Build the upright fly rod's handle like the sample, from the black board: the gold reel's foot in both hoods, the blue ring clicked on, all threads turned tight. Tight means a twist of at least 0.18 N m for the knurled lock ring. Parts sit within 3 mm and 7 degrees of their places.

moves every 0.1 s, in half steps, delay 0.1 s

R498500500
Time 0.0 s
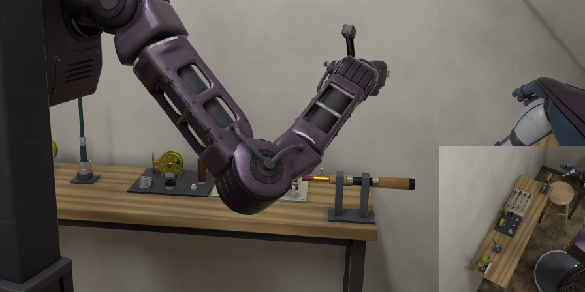C517 R565547548470505595595511529081t513490603i518589604m503590605r489590602l476588586e512571455

B500504506
B501515521
B501526537
R488496511 B501530543
B501527537
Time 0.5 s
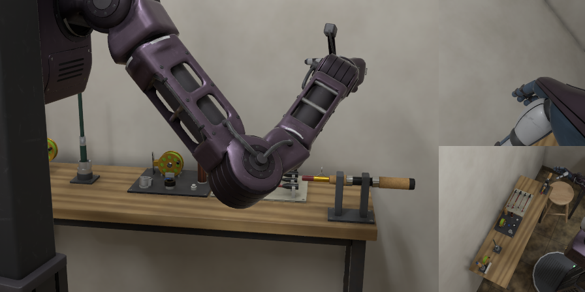C517 R553548561463505593593511536081t513490603i518589604m503590605r489590602l476588586e509571463

B501515521
hold
hold
hold
hold
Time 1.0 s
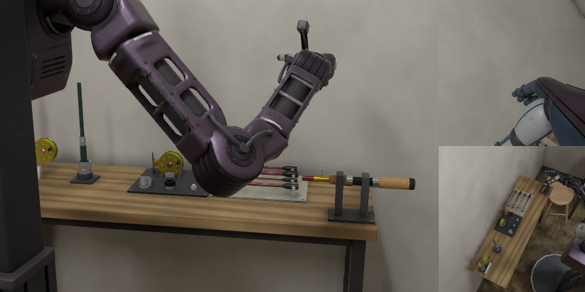C517 R545548571458505591591512541081t513490603i518589604m503590605r489590602l476588586e504571473

hold
hold
hold
R500500500
R498506500e500506500
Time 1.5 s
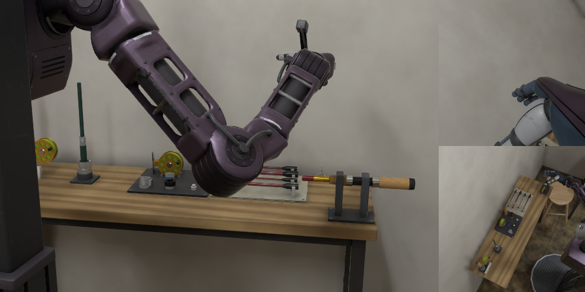C517 R544547571458505591591511541081t513490603i518589604m503590605r489590602l476588586e504571473

R496520501e500520500
R496536501e500536500
R498546502e500544500
R498546502e500544500
R498538500e502540500
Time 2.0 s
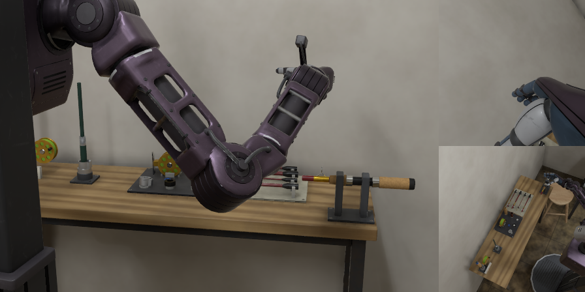C517 R544556571458505591591511541081t513490603i518589604m503590605r489590602l476588586e503578473

R496522501e504528499
Re502512502
hold
hold
hold
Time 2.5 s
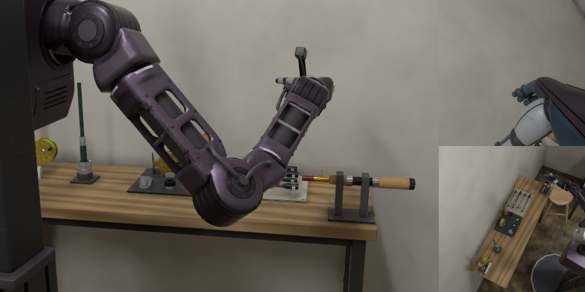C517 R543559571458505591591511541081t513490603i518589604m503590605r489590602l476588586e504584473

hold
Rm500498500
Ri498500500m500484499r500491501l500498501
Ri496500500m500463488r500464495l502480506
Ri496500500m501453468r502446473l505455497
Ri497500500m502464463r502456456l506448473
Rm501484473l504467460
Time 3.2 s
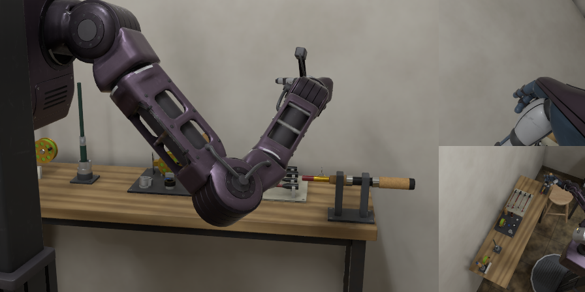C517 R543560571458505591591511541069t513490603i514589604m504553593r489554596l478566591e504584473

Rm501496488
Rm500499495l500500488
Rm500500496r500500498l500500496
R497498503500500502500m500500497r500501497
R492494508504498507500r500501497
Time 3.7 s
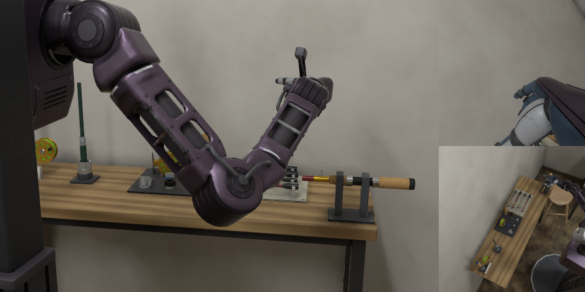C517 R543560571458505591591511541061t513489603i513589604m505536564r491533559l482532552e504584473

R482488519510492516500e506500509
R470480531517488529500r500500499e510498516
R461470544522482544500e512498524
R452462552526476558500e512498534
R445454556527472572500e515496540
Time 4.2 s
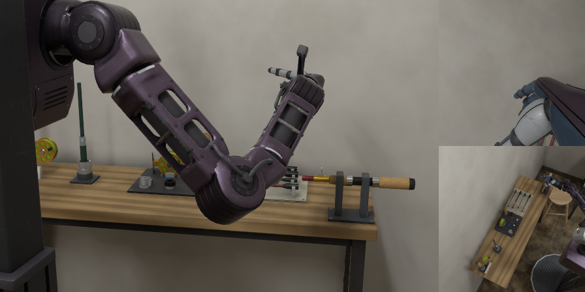C517 R538555577452486587583524550061t513489603i513589604m505536563r491534556l482532550e505584476

R442450561526466584500e516496543
R441448563524460595500e520492551
R441446565519456609500e521488555
R444450568511452619500e521484557
R449458571502446625500e522480561
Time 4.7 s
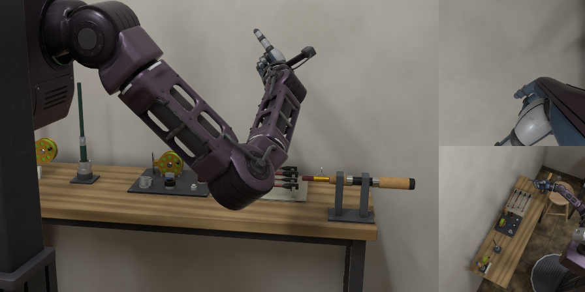C517 R524541592462432563528556578061t513489603i513589604m505536563r491534556l482532550e510582488

R450470575493442631500e523476563
R450486579482442636500e524470560
R449504582470442638500e523464556
R449520582458444639500
R446538578448448639500
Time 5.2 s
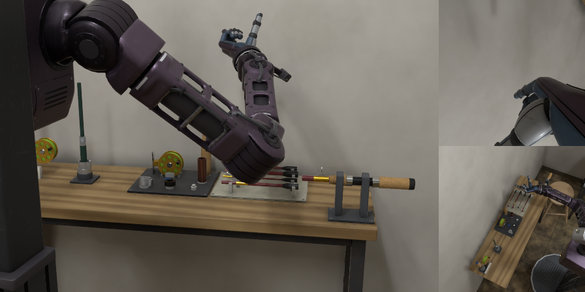C517 R514535611522428566429534561061t513489603i513589604m505536563r491534556l482532550e515575504

R446556570441454637500
R447570557434464632500
R451580544427474628500
R457584528423484622500
R466586514422496616500
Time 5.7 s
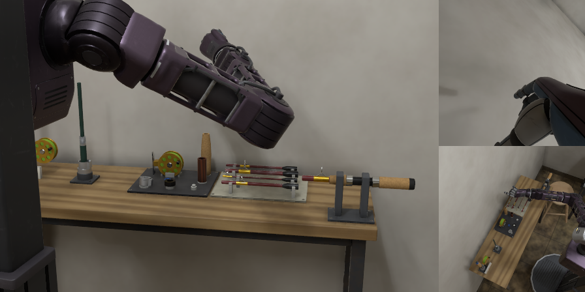C517 R501552629532515594419453535061t513489603i513589604m505536563r491534556l482532550e520564516

R475584500422506608500
R485580487424516599500e518444516
R493570479428524590500e517446511
R500562473434530581500e514450507
R505552470440532571500e512454506
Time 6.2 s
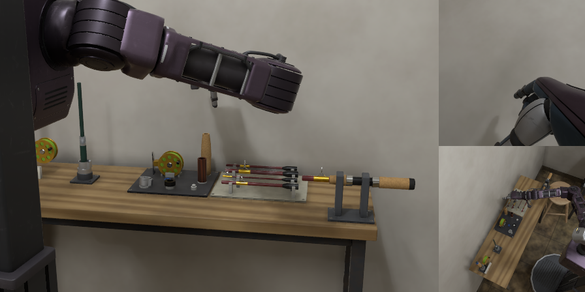C517 R495576628488580558483440579061t513489603i513589604m505536563r491534556l482532550e524551521

R509544469446534560500e509464502
R510536471452534550500e507468503
R508528473460530542500e506476499
R509520477468526532500e505480497
R508512482479520523500e504484499
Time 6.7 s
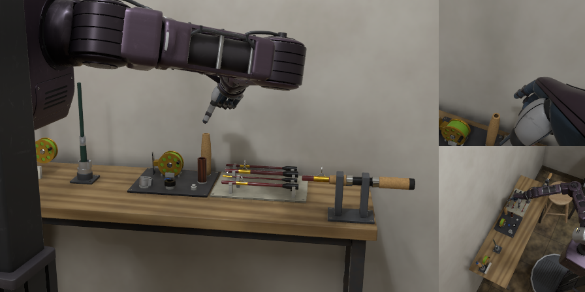C517 R497588620455585528531485594061t513489603i513589604m505536563r491534556l482532550e526542522

R504508489487512513500e502490500
R501502494493506506500e502496498
hold
hold
hold
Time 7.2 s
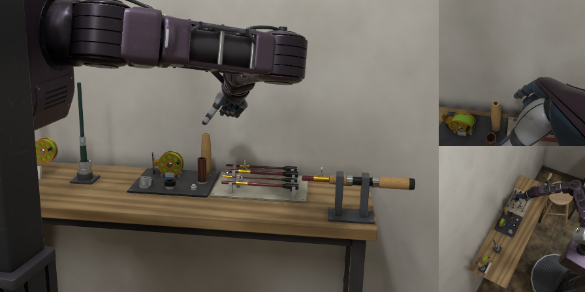C517 R498590617448582524541500591061t513489603i513589604m505536563r491534556l482532550e527540522

hold
R496500499
R494498499
hold
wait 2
R492514502t500506501i500494501
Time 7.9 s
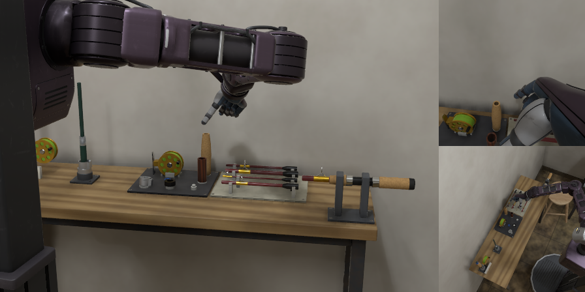C517 R498589617448582524541500591061t513489603i513589604m505536563r491534556l482532550e527540522

R489532507t500512501i500489501
R486548509t500514501i500485501
R484556512t500512500i500487500
R482560512t500512500i500487500
R483558514t500505500i500495500
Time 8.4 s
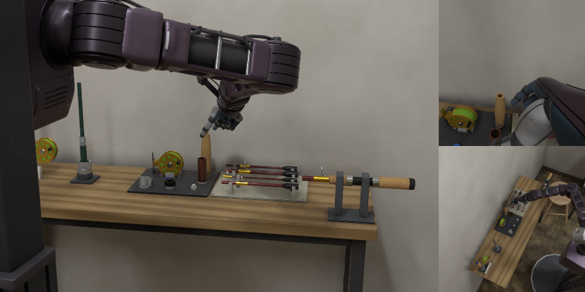C517 R495600620448582523541500591037t513505605i513572605m505536563r491534556l482532550e525544525

R484556512t501519498i501482498m500500498r500500498l501501498
R484556510t500503500i500497500m501500500r500500499l500501500e480526521
R485556507t500499500m500500501
R487550507t499496501i499506501m500500501l500500501
R491542504
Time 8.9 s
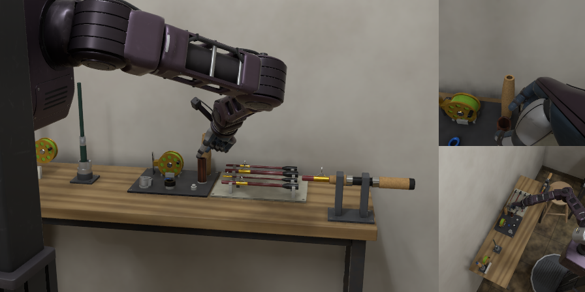C517 R491615623448582523541500591024t513514604i513563605m505536563r491534555l482533550e519552530

R494532501t500501500
R496518499
hold
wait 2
R500500498t500505500i500494500
R500502500
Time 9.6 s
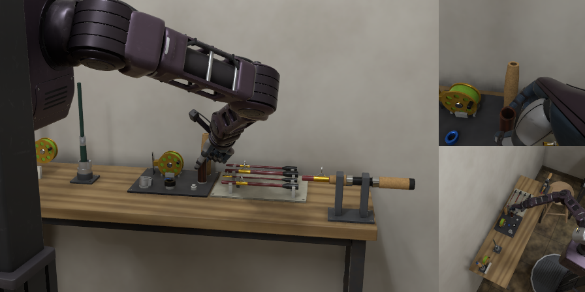C517 R490620623448582524541500591024t513514605i513565606m505536563r491534555l482533550e516556532

R500502500t500505500i500494500
Rt500505500i500494500
Rt500504500i500494500
Rt500504500i500494500
Rt500505500i501494500
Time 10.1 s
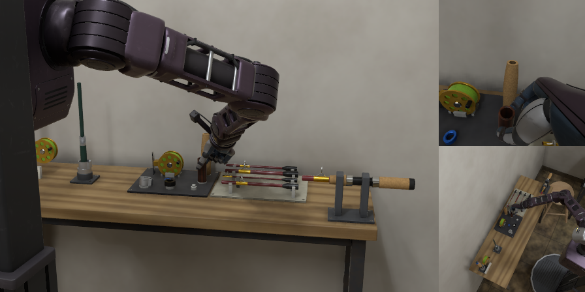C517 R491621623448582524541500591013t513521605i513556606m505536562r491534555l482533550e516556533

Rt500503499i501496499
Rt500509497i501490496m500500498r500500499l500500499
R498496498t501515495i502484494m500500497r500500497l501500498
R498482498t501517495i502484494
R498462498t502517495m500500497l501500498
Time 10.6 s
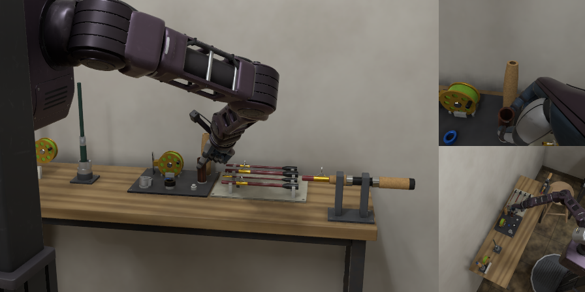C517 R491621623448582524541500591010t512522604i513552605m505537561r491533554l482533549e516556532

R491444498m500500497r500500498l501500498
R480432501r500500498
R453426503m500500497r500500498l500500498
R428426506
R413426508m500500497r500500498l500500498e494486518
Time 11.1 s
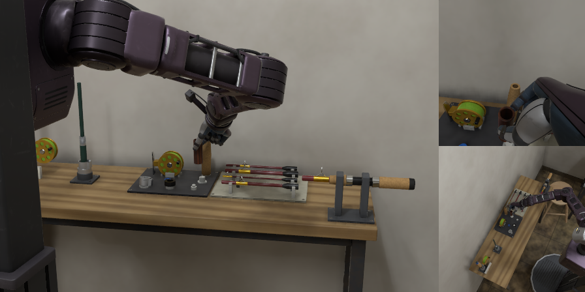C517 R487607624448582524541500591009t513523604i513552605m505537557r492533551l483533546e519552530

R412428508e490482527
R413426508e485484532
R412426508m500501498r500501499l500501499e480484537
R412426508e475476545
R412428508
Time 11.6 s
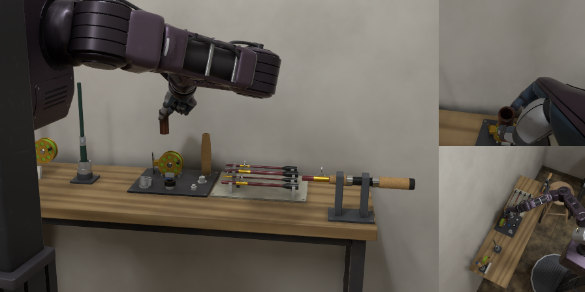C517 R465588626448582524542500591009t513523604i513552605m506537554r492533549l482533544e516548538

R413428508
R413428508r500501499l500501499
R411426506500500502500
R411428506
R411428506e446460551
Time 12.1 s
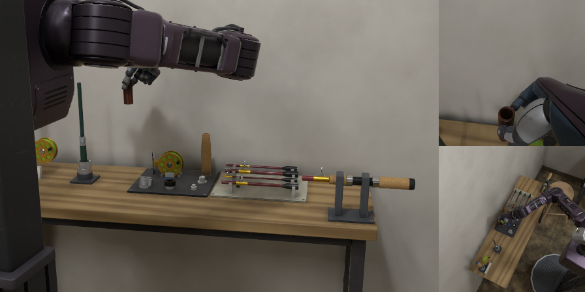C517 R443570628448582524542500591010t513523604i513552605m506538552r492535548l482535543e507542550

R412432508r499501499e440456551
R410448508e433464548
R413470506e439466539
R429490504e451470528
R451500503e463482519
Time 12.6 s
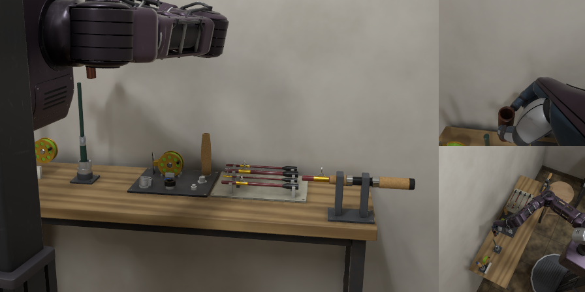C517 R421556630447582524541500591010t513523604i513552605m506538552r491536547l482535543e491532563

R473502500
hold
R498498498
hold
hold
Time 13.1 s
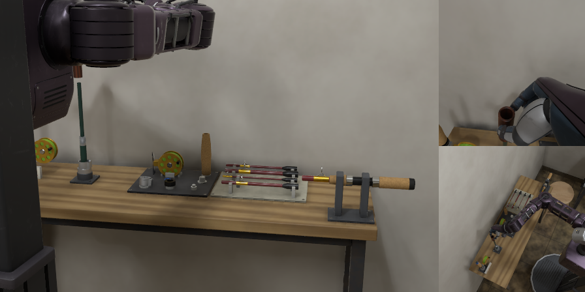C517 R415556631447582524541500591010t513523604i513552605m506538552r491536547l482535543e486530565

R498512500
R500526502500500502500
R500544502
R500558500
R498580498e499546494
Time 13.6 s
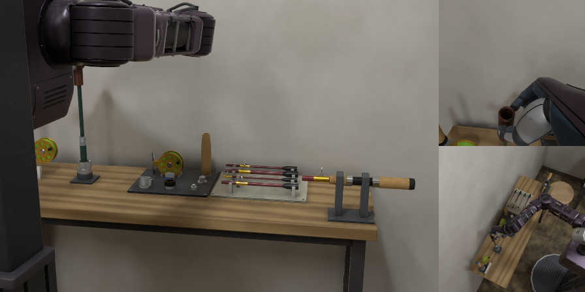C517 R415562632447581524541500591010t513523604i513552605m506538552r491536547l482535543e487534565

R498598498e498558490
R498606498e495560489
R497600497e493558487
R497580497e491546490
R497554497e494532491
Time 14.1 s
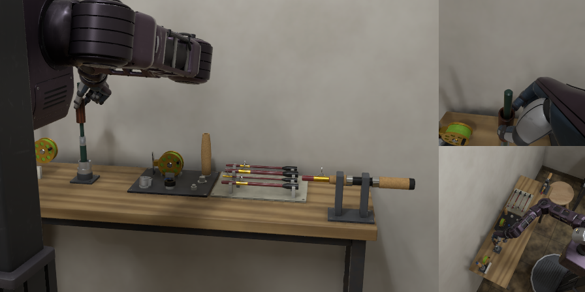C517 R415587631446581524541501591010t513523604i513552605m506538552r491536547l482535543e485547562

R498526498
hold
R498500498
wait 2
R500504498498500498500
R500508500494500499500
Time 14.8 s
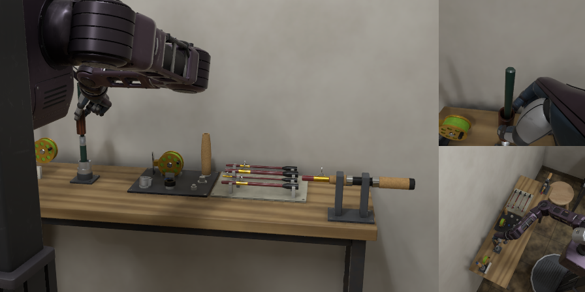C517 R415592631446581524541500591010t513523604i513552605m506538552r491536547l482535543e484552561

R500514500
R500520498498500498500
R500536498
R498550498
R498558498e488530492
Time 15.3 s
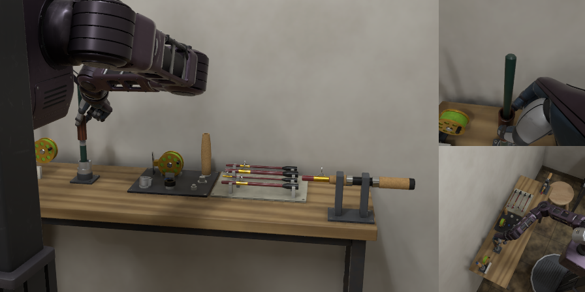C517 R415597631447582521541503591010t513523604i513552605m506538552r491536547l482535543e483554561

R498560498e488528492
R498556498e488528491
R498550498e488526491
R498536498
R500522498
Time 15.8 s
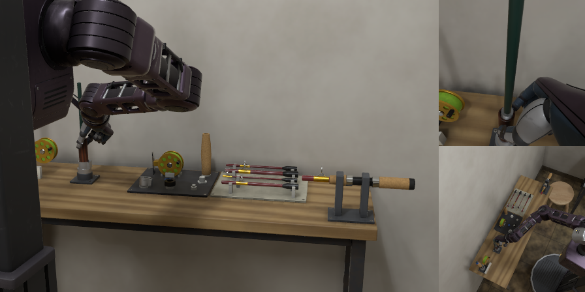C517 R415612632447582521541503591010t513523604i513552605m506538552r491536547l482535543e480561559

R500510498
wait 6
R500500498t501509498i501492498
Rt501500500i500499500
Rt500498500i500502500
R500500498t500496500i500504500
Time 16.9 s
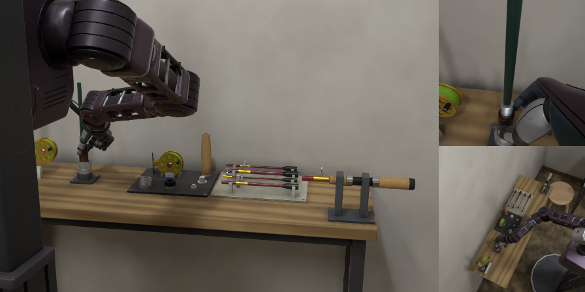C517 R415615631447582521541503591011t513522604i513553605m506538552r491536547l482535543e479563558

Rt499490500i500512500m500500502r500500501l500500501
R502498498t499489500i500513500m500499506r500499505l500500503
R509490494t500494500i500509500m500499507r500499504l500499503
R522482489m500499506l501498505
R542476488500498498500m500500504r501498503l501498503
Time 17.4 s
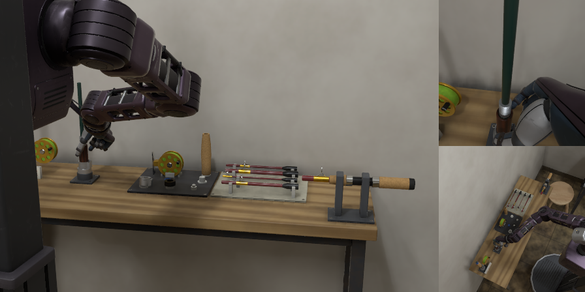C517 R416614631447582521541503591028t512511604i513566605m506537558r491535550l481535545e481563558

R563476490499496496500m500500503
R580484500498490490500r500499503l500500501e557460491
R593494511497486486500l500500502e552452494
R599500518496484482500e546452494
R596502517496484482500r500501501e537456493
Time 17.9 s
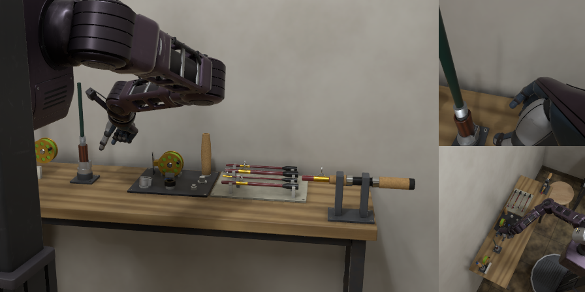C517 R434610630451586517536502593027t513512604i513567605m506536562r492533554l482533549e494555555

R596500517496484482500e532456495
R599500518498484482500e524458499
R599500518498484482500e518460500
R590504516496486484500e509464504
R569518513497490486500
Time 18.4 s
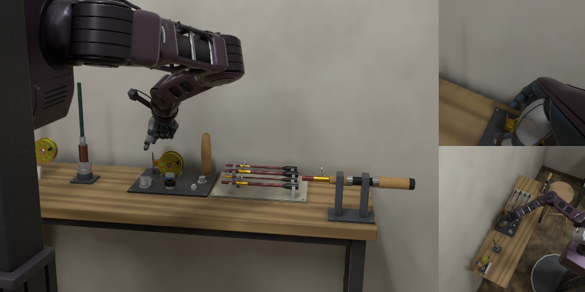C517 R459611635463592509522500597027t513512604i513567605m506536562r492534555l482533550e501544554

R540532511500492490500
R515536505
R502530502
R496516499500500498500
hold
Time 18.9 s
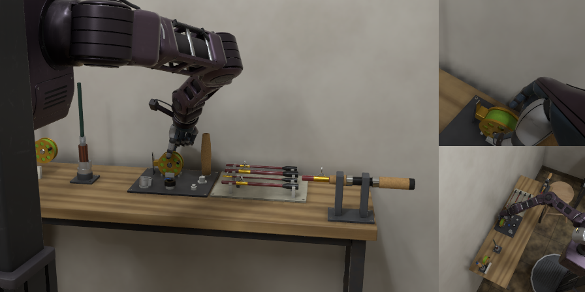C517 R470618637469595506516500599027t513512604i513567605m506536562r492534555l482533550e499545555

R498500498
hold
hold
R496500499t500505500i500495500
R496502499
Rt500505500i500495500
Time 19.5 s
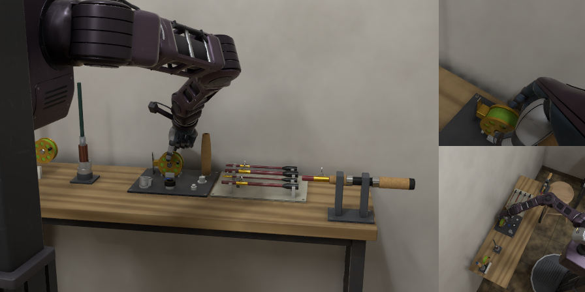C517 R470619637469595505517500599024t513514604i513565606m506536562r492534555l482533550e499546556

Rt500504500i500494500
Rt500504500i500494500
Rt500504500i500494500
Rt499504500i500494500
Rt499504500i500494500
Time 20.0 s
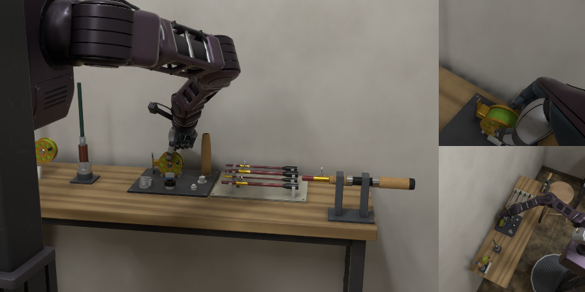C517 R470620637469595505517500599014t513520605i513557606m506536562r492534555l482533550e498546556

Rt500504499i501494498
Rt502515496i503484495m500500498r500500498l500500498
Rt503525491i505475489m500500497l501500498
R498496498t503528489i504474488r500500497
R498480498t503528489i505473488m500500497l501501498
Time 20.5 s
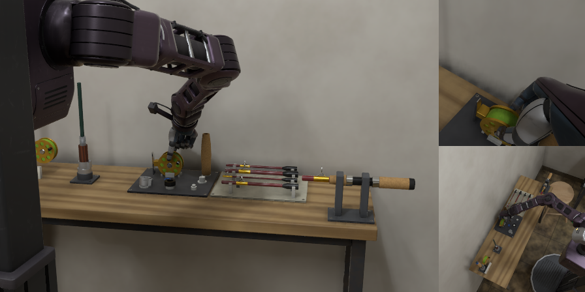C517 R470620637469595505517500599011t513521604i512554605m506537560r492534553l482533549e498546556

R496462499m500500497r500500498l501500498
R485448495r500500498l500500498
R469444491i504472487m500500497r500500498l500500498
R437454484500498502500e505474503
R409468478m500500498r500500498l500500498e490486510
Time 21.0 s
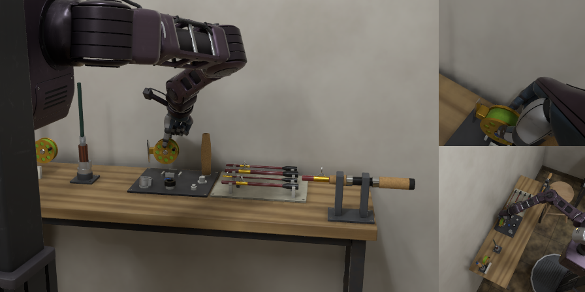C517 R466609636469595506517500599011t513522604i514554605m506537556r492534550l482533546e501541555

R396480475501498504500m500500498r500501498e481498515
R394482477501498504500
R400490476
R411498477m500501499r500501499l500501499
R430502481500498500500
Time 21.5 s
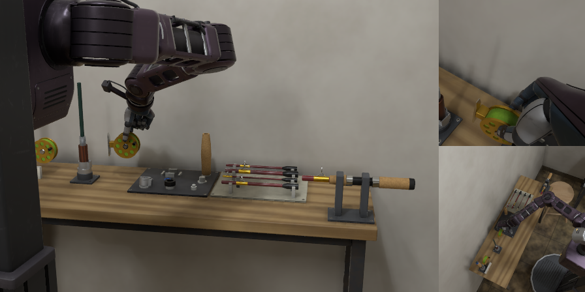C517 R441605631467594506515500599011t513522604i514554605m506537554r492535548l482533544e497541558

R452504488
R474502494
R489500496t504527489r499501499l500501499
hold
hold
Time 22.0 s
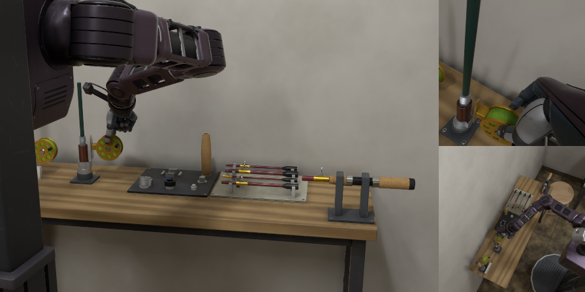C517 R432606629467594505515500599011t513522604i514554605m506538553r492536547l482535543e492543560

hold
R492504500498504502500
R486510501499506504500
R486514501
R492514502500502500500
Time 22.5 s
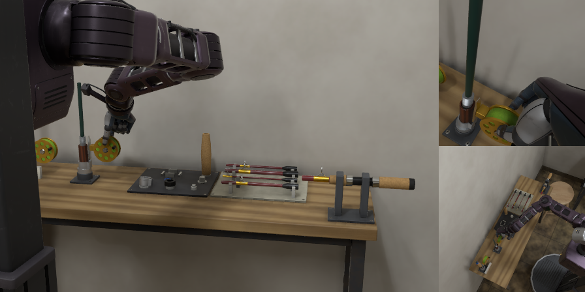C517 R431607629465594505517501599011t514522604i514554605m506538553r491536547l481535543e491545561

R496514499
R496516499e491504504
R498516498
R498512498
hold
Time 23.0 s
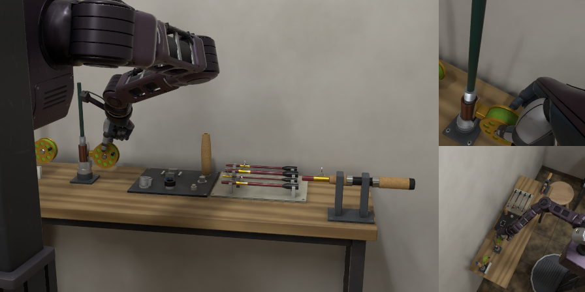C517 R430612629465594505517501598011t514522604i514554605m506538553r491536547l481535543e488547561

R498502498
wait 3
R500498498t502514496i502485495
Rt501500500i500499500
R500498498t500498500i500502500
Rt500496500i500504500
